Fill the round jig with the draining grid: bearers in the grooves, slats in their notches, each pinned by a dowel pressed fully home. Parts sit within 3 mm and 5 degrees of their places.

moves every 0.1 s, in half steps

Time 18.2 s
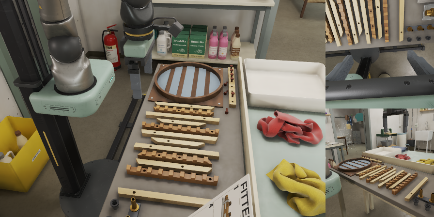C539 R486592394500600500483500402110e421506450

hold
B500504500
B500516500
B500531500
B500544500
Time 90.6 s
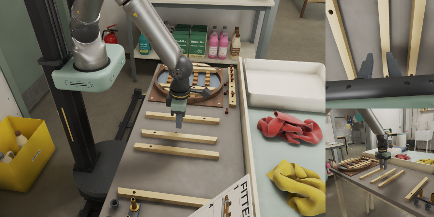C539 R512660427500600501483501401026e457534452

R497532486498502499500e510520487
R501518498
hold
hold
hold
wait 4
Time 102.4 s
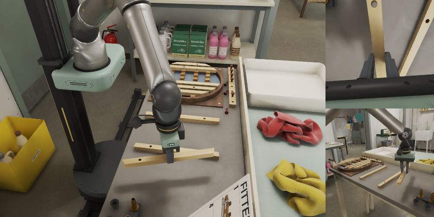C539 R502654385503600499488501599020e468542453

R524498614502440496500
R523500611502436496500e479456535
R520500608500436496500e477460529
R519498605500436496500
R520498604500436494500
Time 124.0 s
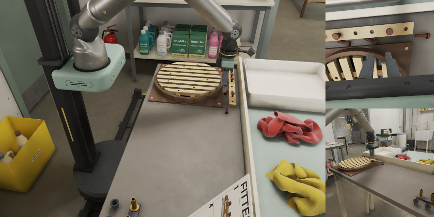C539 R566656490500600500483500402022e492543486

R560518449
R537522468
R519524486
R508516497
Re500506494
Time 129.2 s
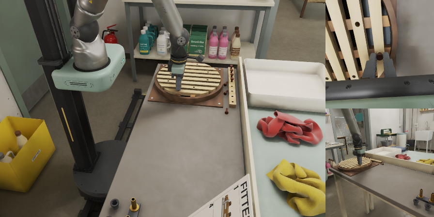C539 R514660489500600500483500401013e470523486

R498526499
R498522499
hold
R498510499
R498506499
R500502500
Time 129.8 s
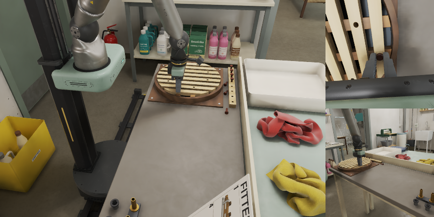C539 R514663489501600500483500401013e472524485

R500500500
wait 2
R498500499500500500510
R498500499500500500508
R500500500
hold
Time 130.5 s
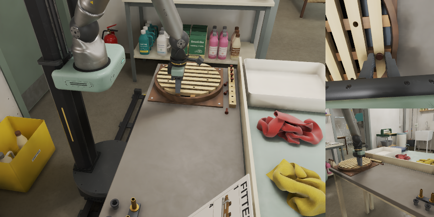C539 R514663489500600500483500401021e472524485

R504492502
R507478503
R526470511
R556472521
R582482532
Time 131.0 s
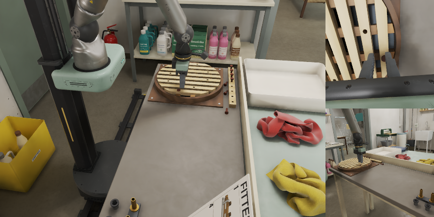C539 R519658490500600500483500401021e471523487

R595490537
R600494540e550538510
R602498540e554544512
R602500540e556548517
R602502540e557550519
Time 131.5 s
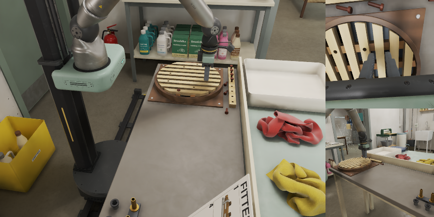C539 R549655502500600500483500401021e485534491

R600504540e556556521
R599506539e555562523
R591510536e550564525
R578514530e545562523
R554520520
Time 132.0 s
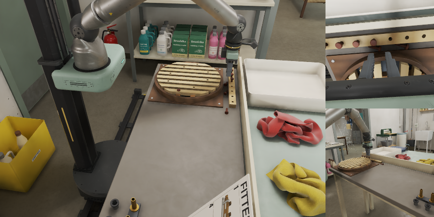C539 R575658512500600500483500401021e500551497

R528522510
R511518505
hold
hold
R501500498
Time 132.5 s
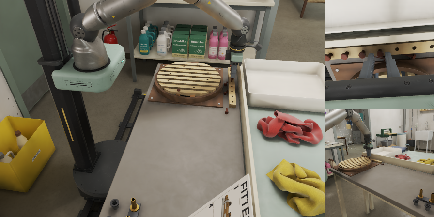C539 R578661514500600500483500401021e503556498

hold
R500504500
R500512500
R500516500
R500514500
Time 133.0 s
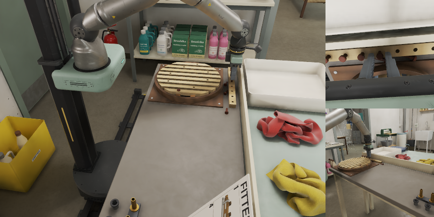C539 R579664514500600500483500401021e503557498

R498510499
hold
R500502500
R500500500499500502479
hold
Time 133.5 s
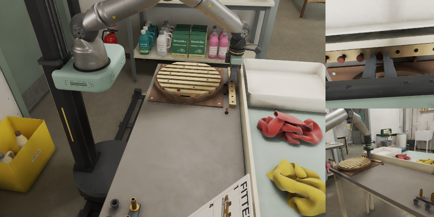C539 R578665513499600500483499401013e504558498

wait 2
R500498500
R500484500
R498464499
R485444494
R467432486
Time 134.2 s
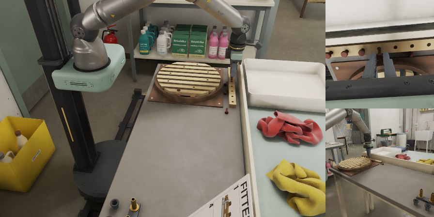C539 R577657513500600499483499401013e501553498

R437442474
R412464466500500500500
R402482459
R398492458
R398500458e442448474
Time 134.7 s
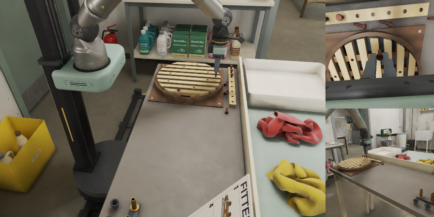C539 R554648503501600499483500401013e484532492

R402502459
R414506466
R431512473
R456516482
R478516491
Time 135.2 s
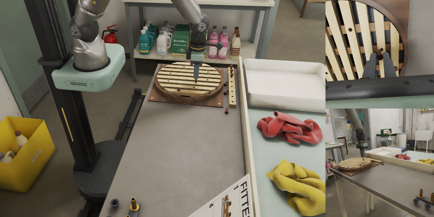C539 R533650495500600500483500401013e473524488

R493510497
R498504499
hold
hold
hold
R500510500
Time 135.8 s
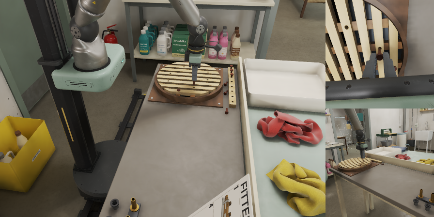C539 R532652495500600500483500401013e474524488

R501518498
R501518498
R500516500
R500518500
R500522500
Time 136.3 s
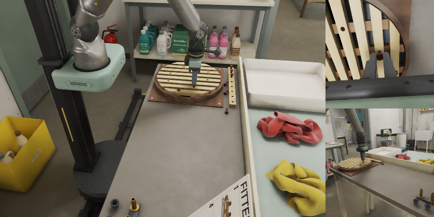C539 R532657494500600500483500401013e477527488

R500520500
R500520500
R500522500
R498524499
R498526499
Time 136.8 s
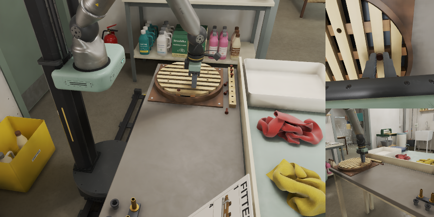C539 R532661494500600500483500401013e480529488

R498524499
hold
R500510500
R500506500
R500502500
R500500500
hold
hold
R500500500500500500510
R500500500500500500508
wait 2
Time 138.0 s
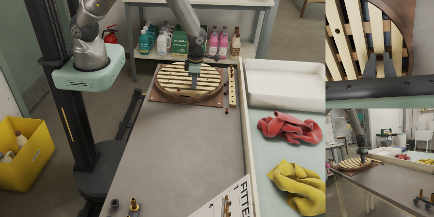C539 R532663495500600500483500401013e480530488

hold
hold
hold
hold
R502492501
R506478502
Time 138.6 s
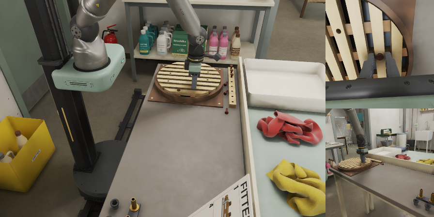C539 R532661495500600500483500401021e480530488

R524470514
R552472530
R575482544
R586490553
R593496558e549544523
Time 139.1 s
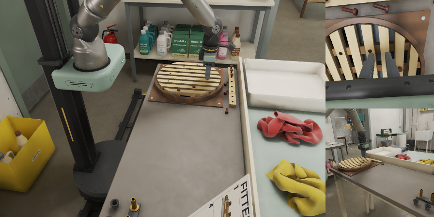C539 R547656504500600500483500401021e485533492

R595498557e551552523
R592502556e550556530
R590506555e551560534
R583510550e549562533
R571516543
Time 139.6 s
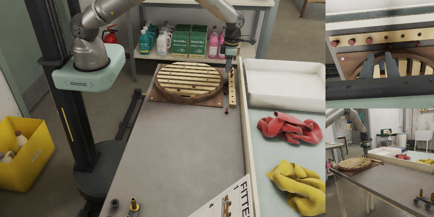C539 R575657520499600500483499401021e499549501

R550520530
R526524515
R510518506
R504508502
hold
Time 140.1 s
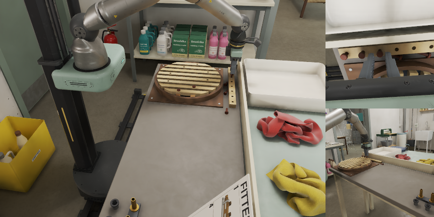C539 R580661523500600500483499401021e504558504

hold
R500508500
R500516500
R500518500
R500512500
